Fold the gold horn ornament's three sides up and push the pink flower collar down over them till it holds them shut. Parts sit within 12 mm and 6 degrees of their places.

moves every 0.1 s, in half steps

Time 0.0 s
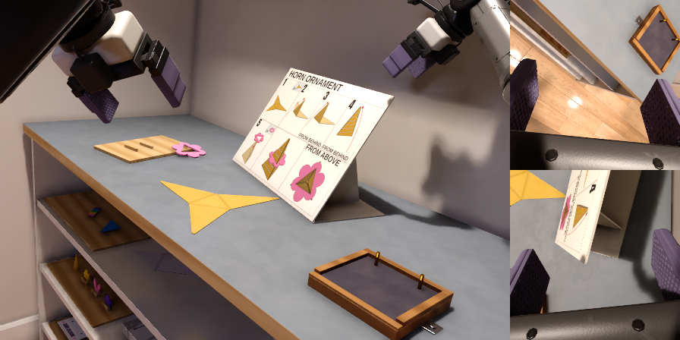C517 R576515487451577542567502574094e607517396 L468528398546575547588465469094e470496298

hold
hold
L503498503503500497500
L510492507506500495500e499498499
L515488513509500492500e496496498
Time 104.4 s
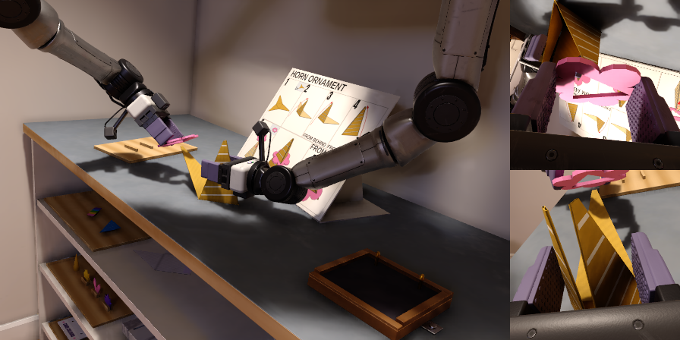C517 R486576493419504559559501581061e582523439 L461570510571564472517524596065e394497462

L512512492
L519520485
L525520483
L526508481500500497500
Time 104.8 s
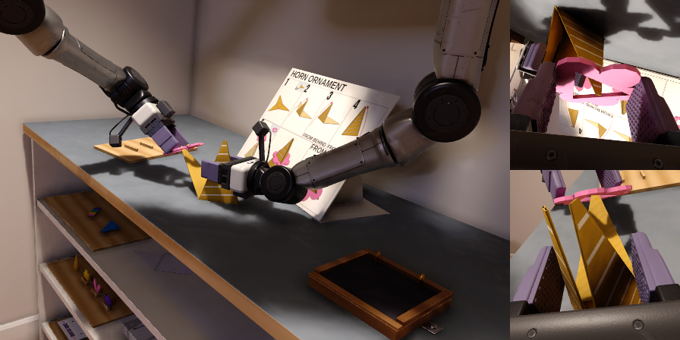C517 R486576493419504559559501581061e582523439 L465573507571564472517524596065e396500461

L525490480499500496500
L525474480495500494500
L525466480491500490500
L529464473488500484500
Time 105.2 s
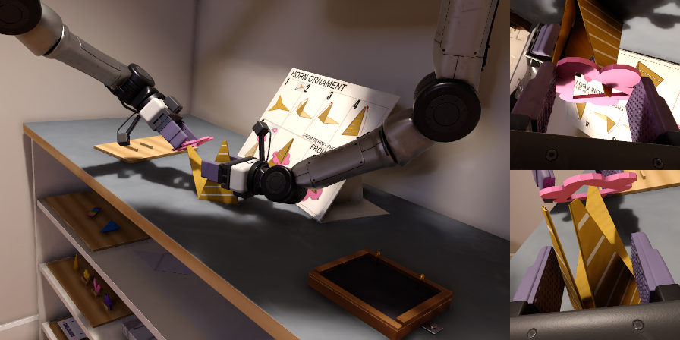C517 R486576493419504559559501581061e582523439 L471568503575558469518527595065e396500459

L533466467485500481500
L537470463487500482500
L540476463489500485500
L543484464
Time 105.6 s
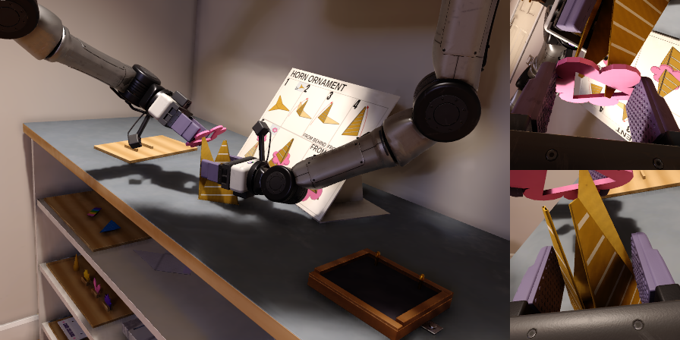C517 R486576493419504559559501581061e582523439 L479562495581546465521533592065e396501456

L541490465
L535496470503500503500
L529498479508500509500
L519500488515500519500e490490509
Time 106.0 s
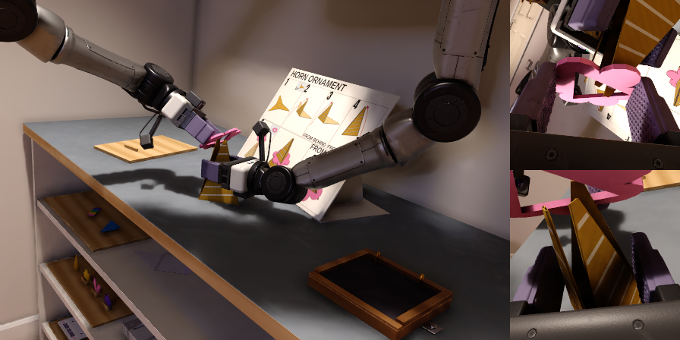C517 R486576493419504559559501581061e582523439 L486561489579551466520530593065e397502453

L509502492521500529500
L503502497525500534500
L501502499527502535500
L501502499527502535500
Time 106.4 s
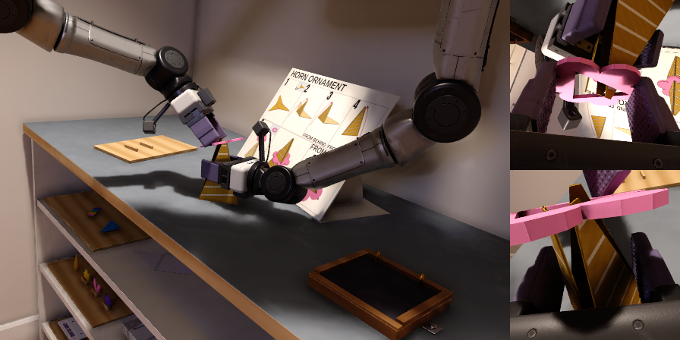C517 R486576493419504559559501581061e582524439 L487562488565572476515518597065e394499456

L501504499527500535500
L501506499525500534500
L503508500523500531500
L503514503516500520500
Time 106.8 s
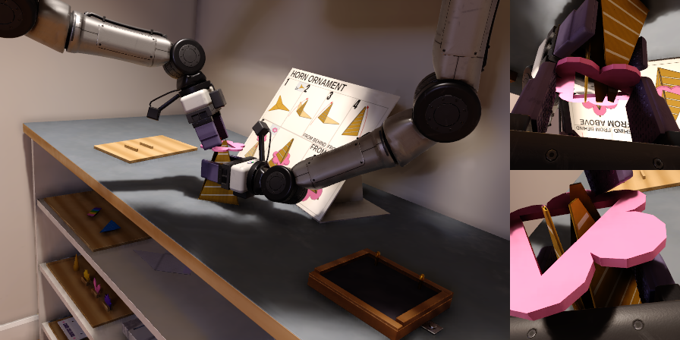C517 R486576493419504559559501581061e582524439 L488563488545589491513504599065e396501457

L500518503509500510500
L499512501504500504500
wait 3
R500500500500500500521
hold
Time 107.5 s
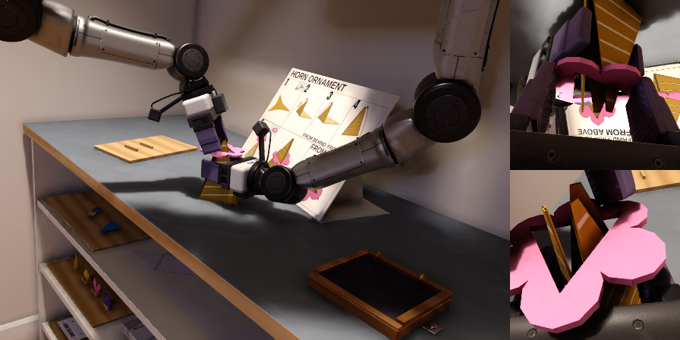C517 R486576493419504559559501581061e582524439 L488565489541591495513500599065e398503456

hold
hold
hold
hold
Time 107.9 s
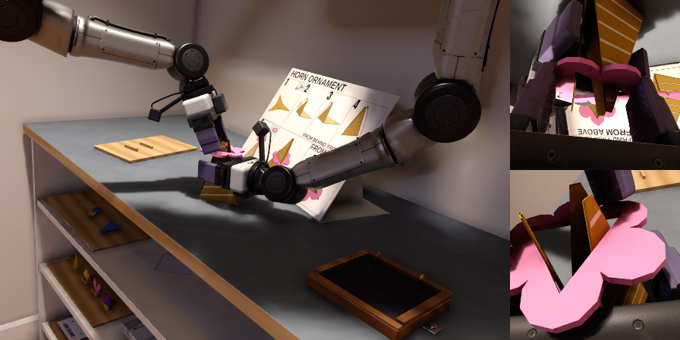C517 R486576493419504559559501581082e582524439 L488565489541591495513500599065e398503456

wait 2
R501500499
R512500492
R525500480
R541500468
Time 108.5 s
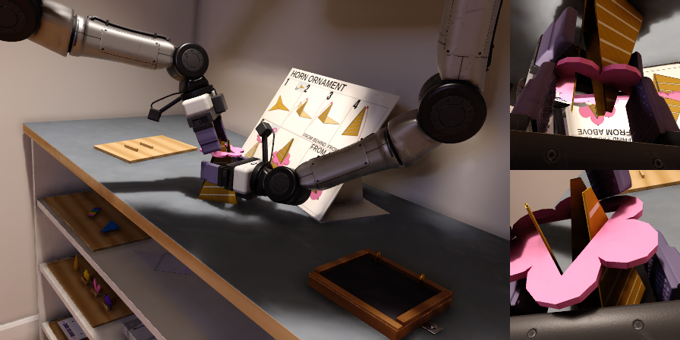C517 R489576491419504559559501581082e584523437 L487565489541591495513500599065e398503456

R553500460
R557498458 L501506501
R553494460501500501485 L501514501
R542476466 L503522503
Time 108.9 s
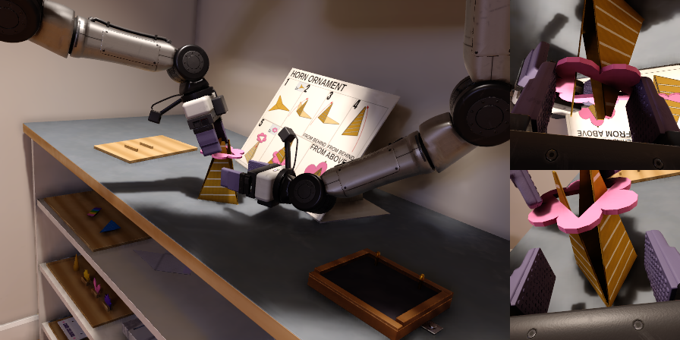C517 R500575483419504559559500581082e596522431 L488567489541591495513500599065e398503456

R531460474503502503500 L503526503
R520452484504502504500 L501526504
R515454489504502504500 L500524503501500501517
R507470496 L500514503
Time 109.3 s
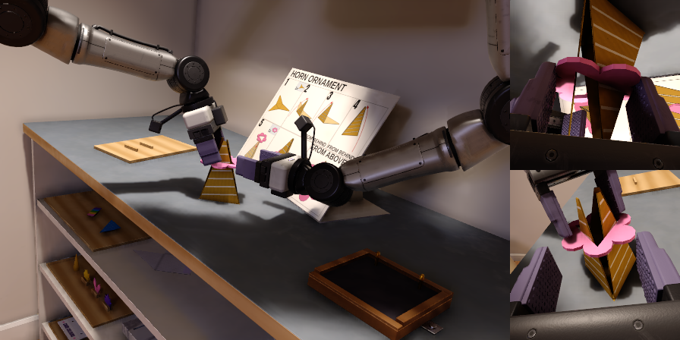C517 R505566479420501560560500580067e604519425 L488572490540591495513500599065e400505456

hold
R499498501
hold
hold
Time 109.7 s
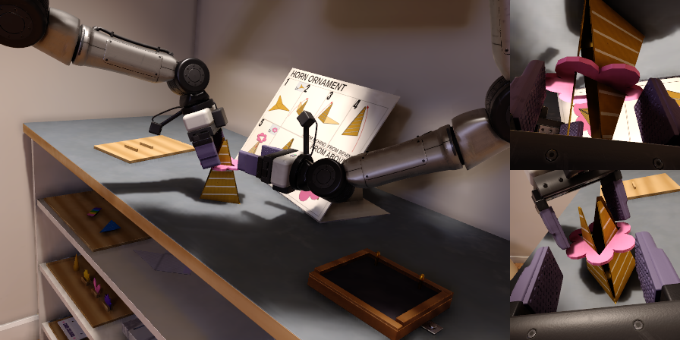C517 R506565479420500560560500580067e605519424 L488572490540591495513500599082e401505456

hold
hold
L493492501
L481482503
L456476511
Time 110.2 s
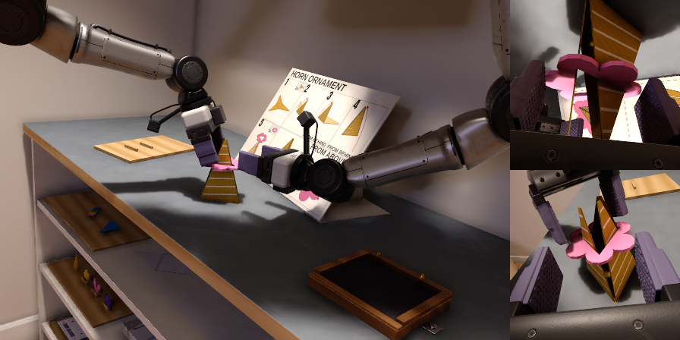C517 R506565479420500560560500580067e605519424 L486571490540591495513500599082e399503456

R496500501 L434474517
R484500509 L417476522
R471500521 L411480527499500501500
R453500535 L411480539500500508500
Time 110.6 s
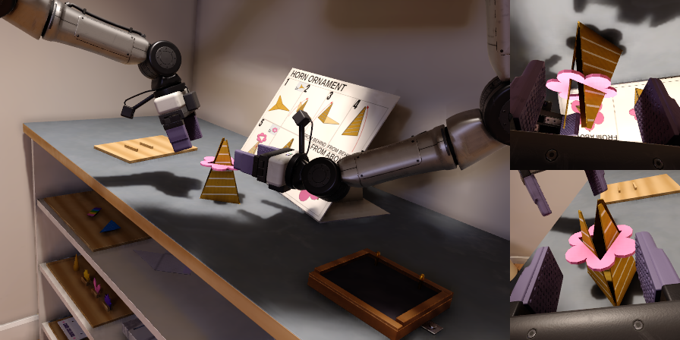C517 R503565481420500560560500580067e603520426 L470566494540592495513500599082e387493456

R443502544500502500500 L415476546502500514500
R443504544 L425476545502500517500
R452510536 L436480540502500517500
R472520523499500499500 L462488524
